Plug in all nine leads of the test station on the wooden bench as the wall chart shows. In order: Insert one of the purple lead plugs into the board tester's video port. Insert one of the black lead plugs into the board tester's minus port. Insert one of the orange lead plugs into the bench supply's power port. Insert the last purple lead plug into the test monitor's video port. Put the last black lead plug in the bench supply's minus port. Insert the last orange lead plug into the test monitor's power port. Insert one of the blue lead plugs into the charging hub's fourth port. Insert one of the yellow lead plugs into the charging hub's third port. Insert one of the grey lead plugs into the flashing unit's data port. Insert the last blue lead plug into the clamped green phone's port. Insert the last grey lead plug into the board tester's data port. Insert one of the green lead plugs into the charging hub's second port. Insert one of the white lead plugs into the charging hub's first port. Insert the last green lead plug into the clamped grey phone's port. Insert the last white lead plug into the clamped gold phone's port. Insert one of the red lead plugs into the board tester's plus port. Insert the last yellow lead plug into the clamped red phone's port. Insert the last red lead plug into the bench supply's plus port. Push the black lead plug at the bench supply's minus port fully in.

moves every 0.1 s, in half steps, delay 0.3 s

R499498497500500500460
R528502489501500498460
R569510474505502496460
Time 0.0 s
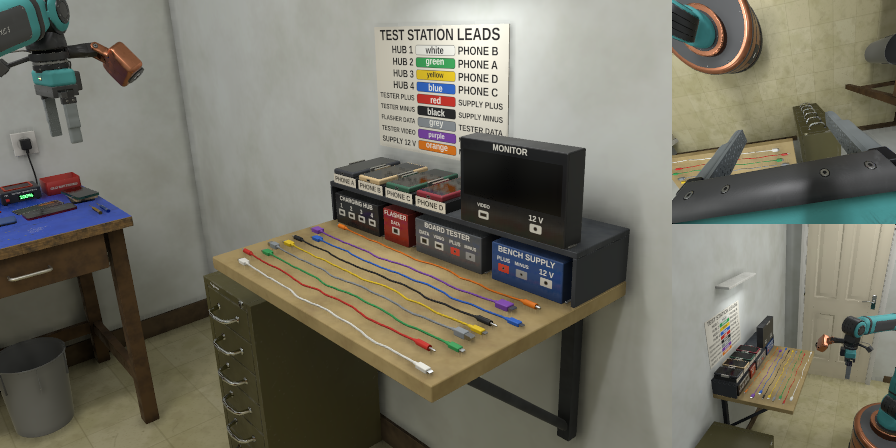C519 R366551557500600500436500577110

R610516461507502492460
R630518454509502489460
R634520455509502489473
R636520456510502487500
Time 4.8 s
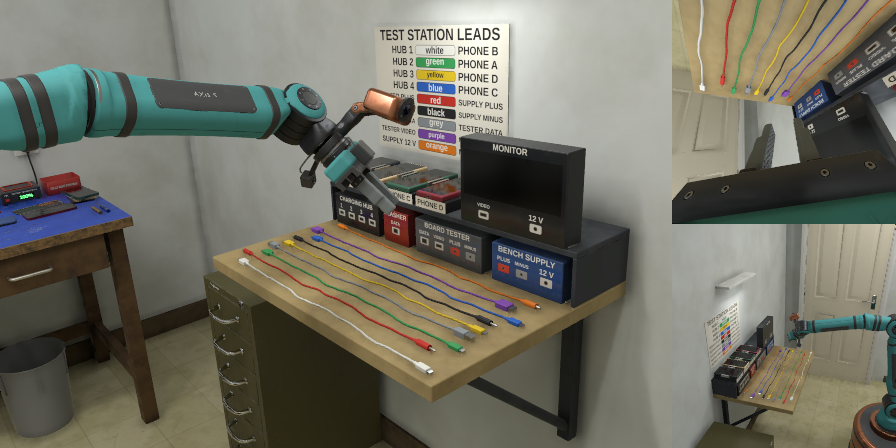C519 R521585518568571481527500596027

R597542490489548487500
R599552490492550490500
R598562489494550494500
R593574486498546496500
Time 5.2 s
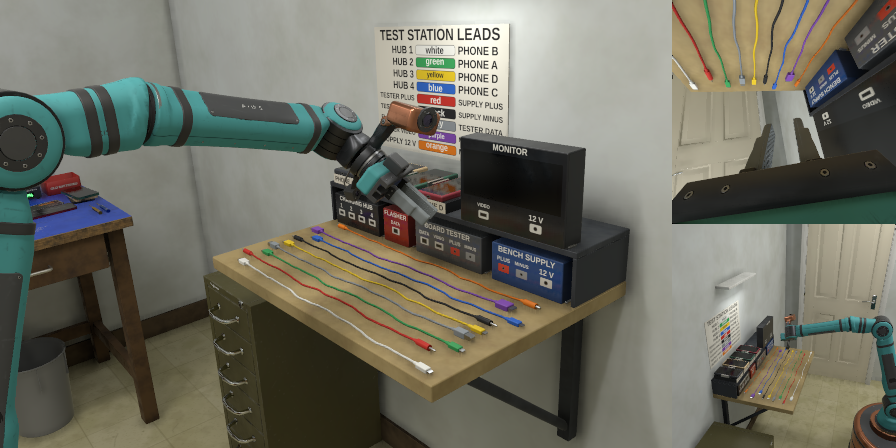C519 R535590517568563463548500587027

R583584482498538499500
R562594479498526499500
R541594478
R519570484
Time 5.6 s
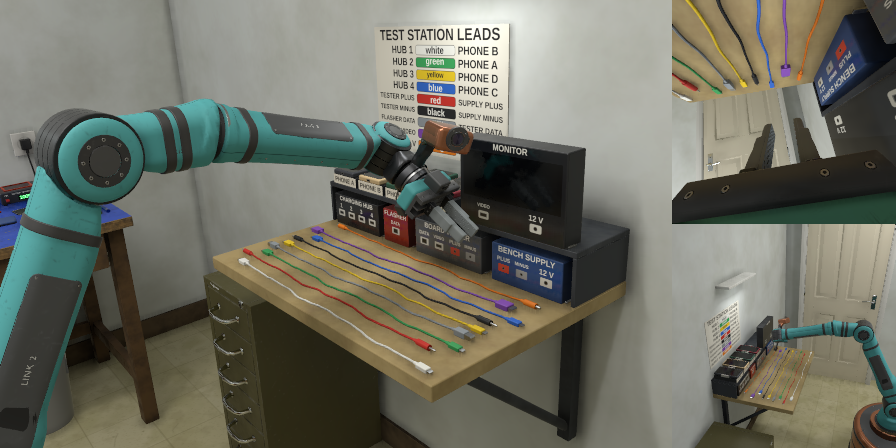C519 R554601515556558440573500568027

hold
hold
hold
hold
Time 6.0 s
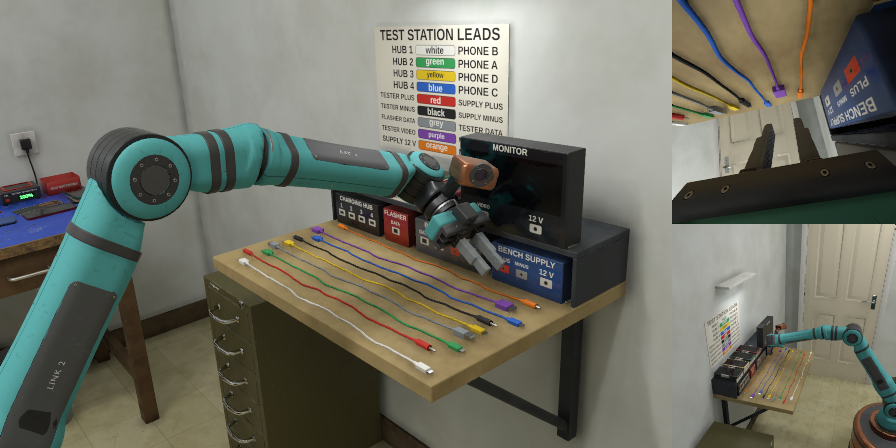C519 R562616512549557434580500559027

hold
R506520490
R513542482
R515556479
R513552482
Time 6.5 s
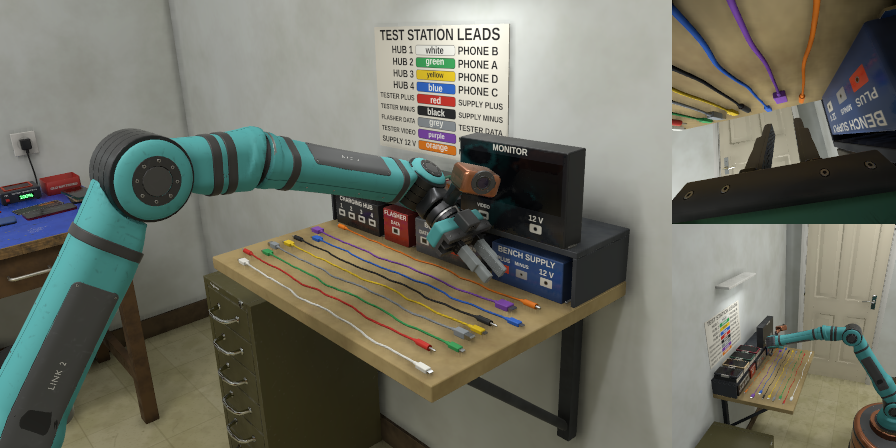C519 R563618512549557434580500560027

R506538490
R501526494
R499516497
R498508499
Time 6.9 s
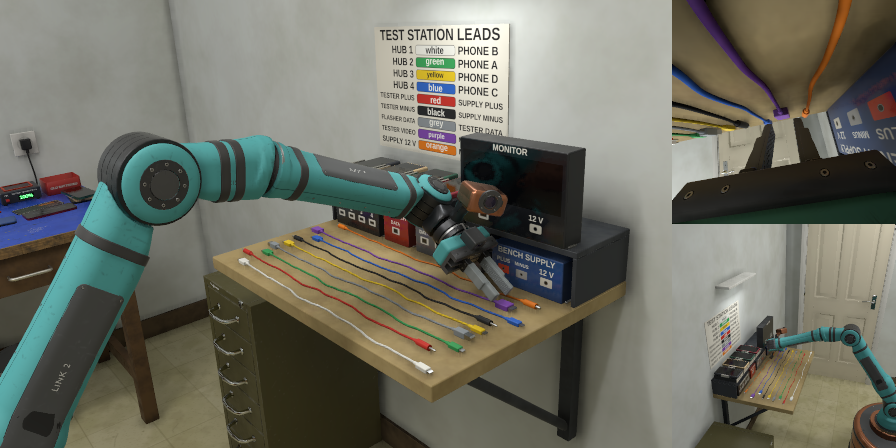C519 R565626508549557434580500560027

hold
hold
R498498499500500500473
hold
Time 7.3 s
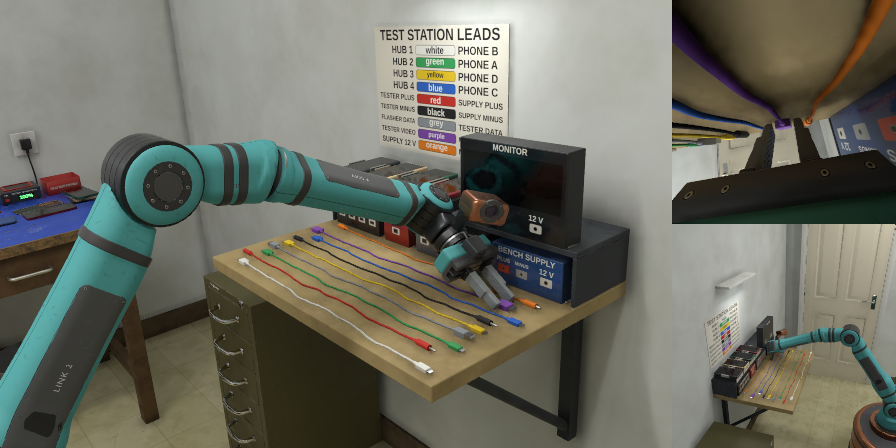C519 R566629508549557434580500560027

hold
hold
R496486500500496500500
R490466497502490501500
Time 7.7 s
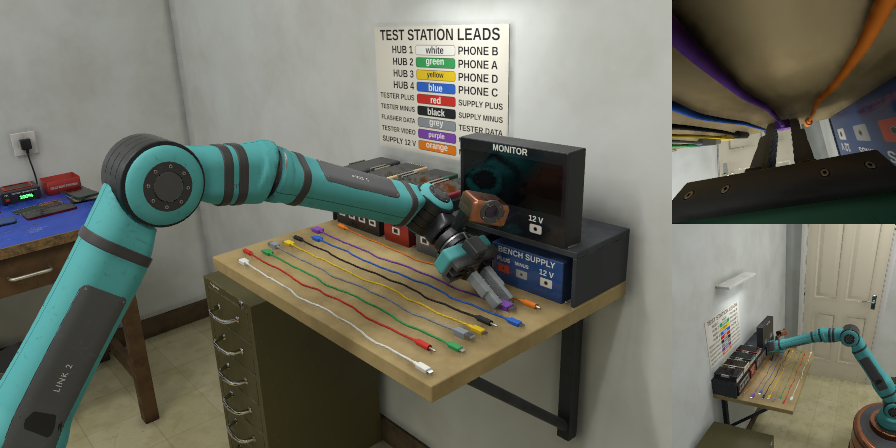C519 R566630508549557434580500560019

R483448494502480501500
R476438490501470498500
R469438489501462498500
R467440489501456498500
R470450491500462500500
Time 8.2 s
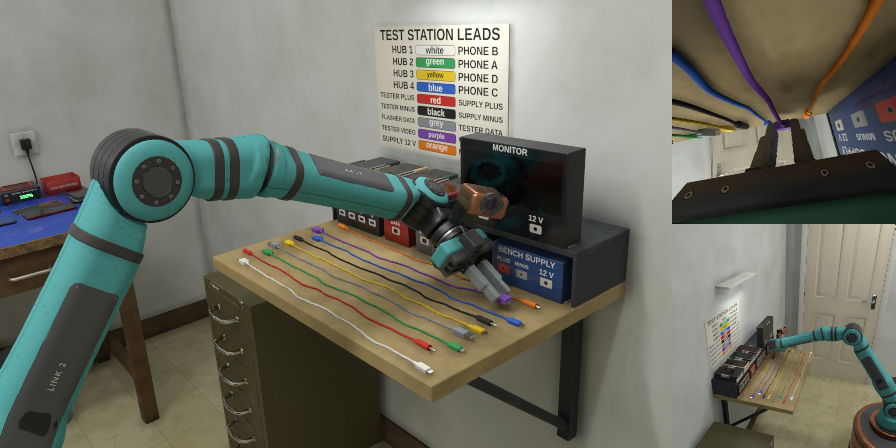C519 R564625508553558438576500565019

hold
R492486498500490500500
hold
hold
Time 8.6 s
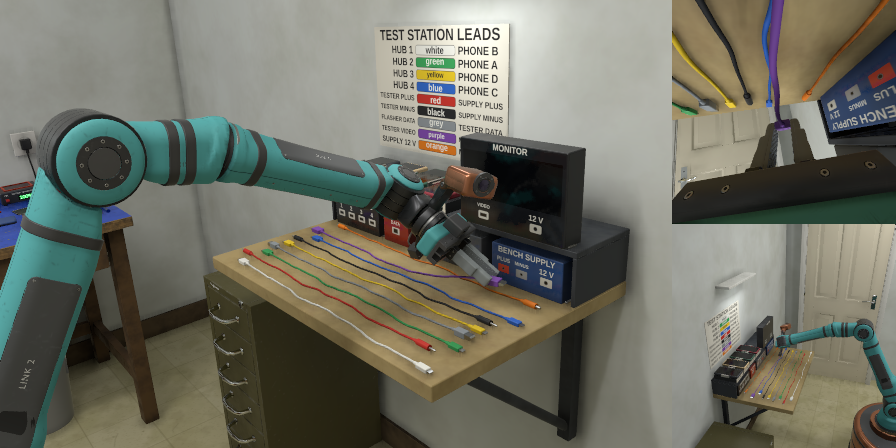C519 R559616506566557451560500580019

hold
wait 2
R490480513500484500500
R483464525500468500500
R476448537501454498500
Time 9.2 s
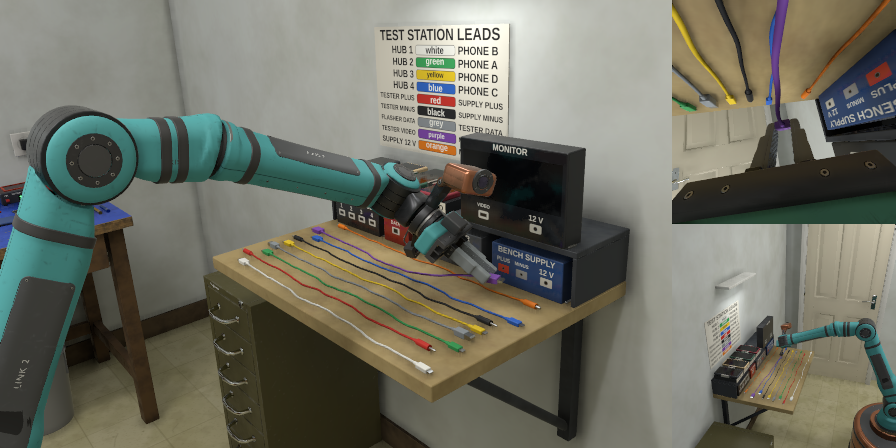C519 R559615506567557453558500582019

R474444540503448499500
R474448543503448499500
R474450543502448501500
R470456545500448500500
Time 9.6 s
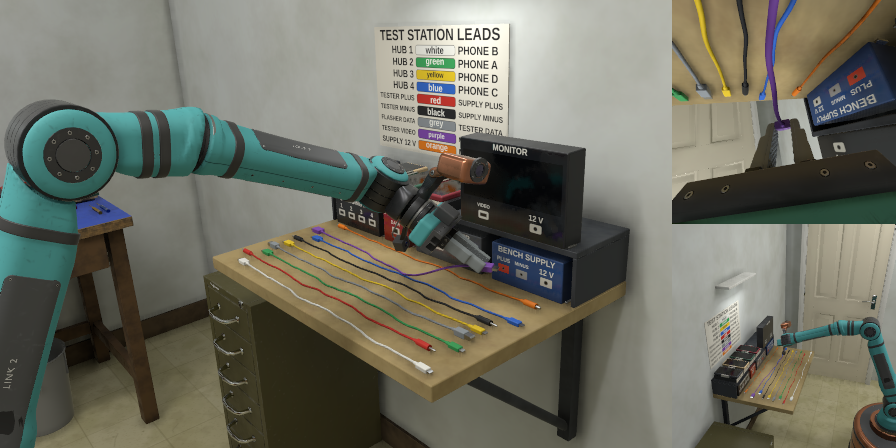C519 R557610510574557464543500590019

R469460547500448500500
R467468548501448498500
R466472549503448499500
R463482550503448499500
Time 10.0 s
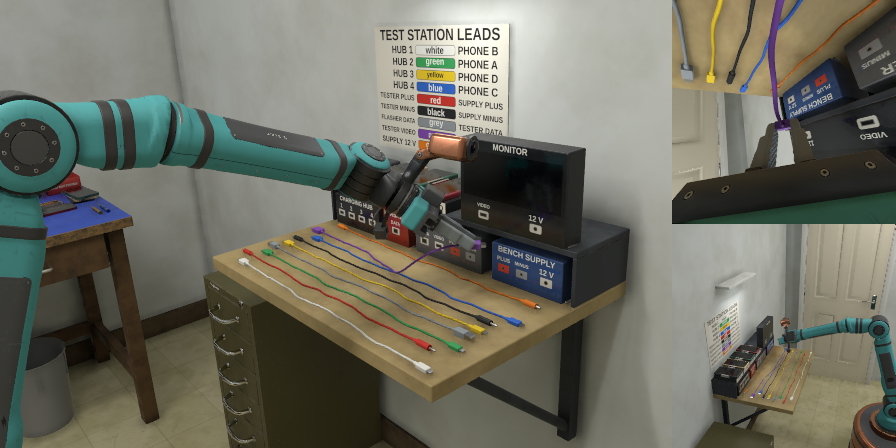C519 R553602517581558487515501599019

R461488554502446501500
R459496557502446501500
R458502559502448501500
R458508561503452499500
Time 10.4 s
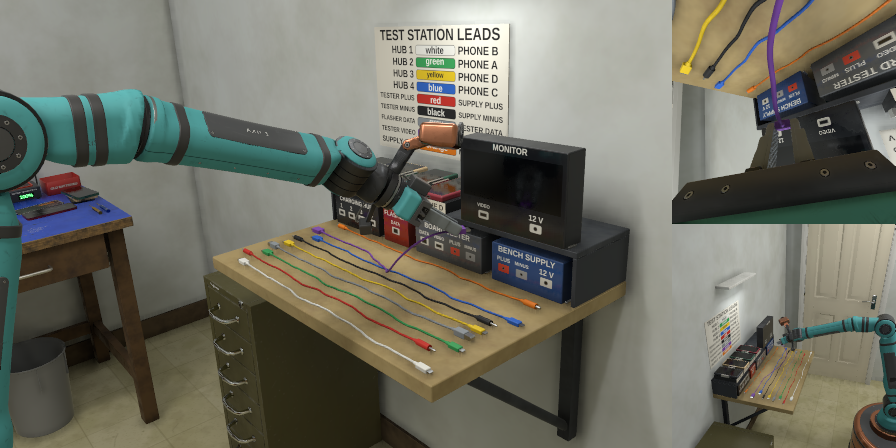C519 R547598525581557511486500599019

R460514562501456498500
R463528569501460498500
R465546582500466500500
R473564591502474501500
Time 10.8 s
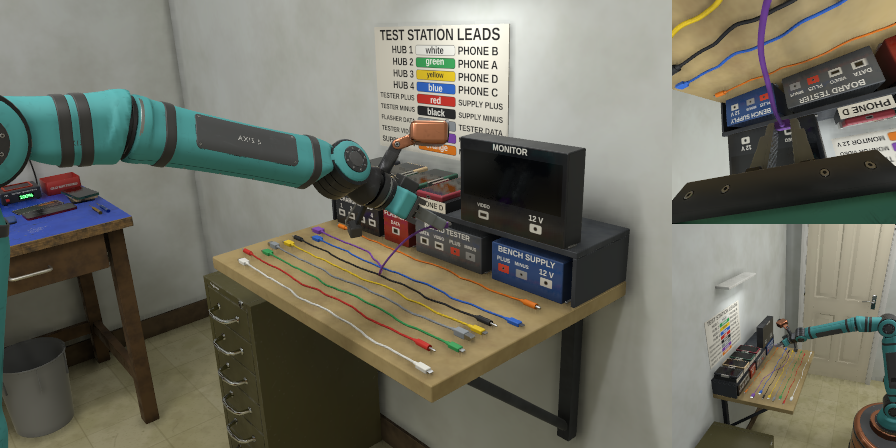C519 R541599535574558534458500591019

R479576597
R486568578
R490542548
hold
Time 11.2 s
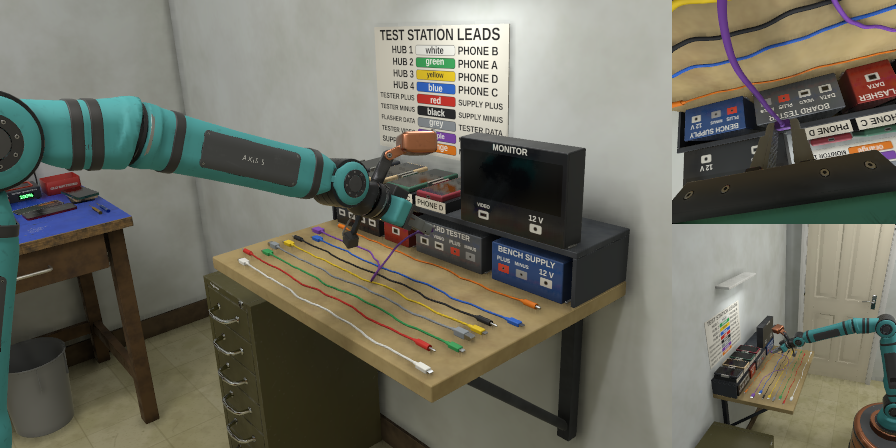C519 R536607549567557547442500582019

hold
hold
hold
R500498500
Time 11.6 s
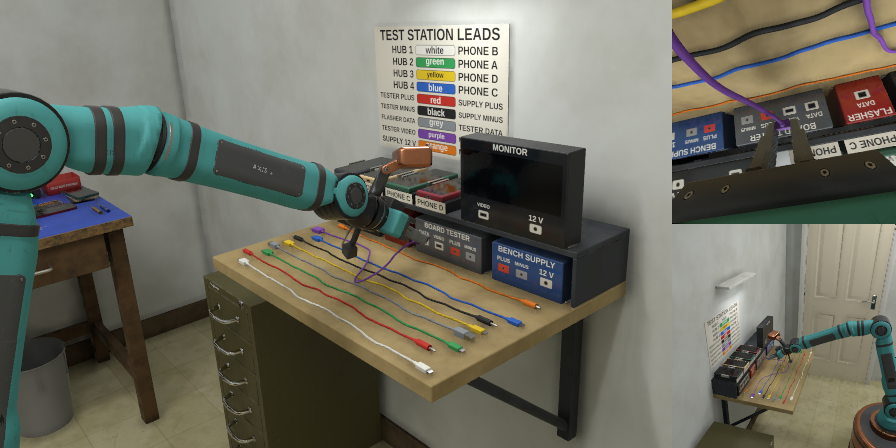C519 R535614557566557548441500581019

hold
hold
R505518510501500498500
R511538521502500497500
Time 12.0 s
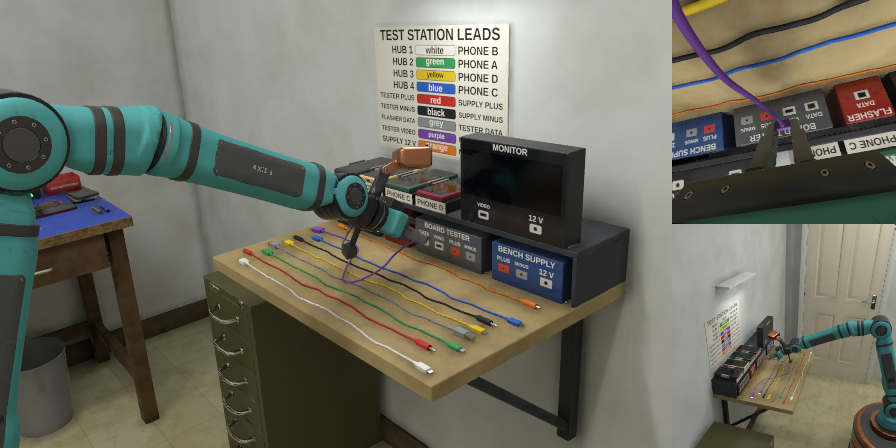C519 R535615557566557548441500581019

R517550529
R519542530502498497500
R519524523
R516508516
R514500511
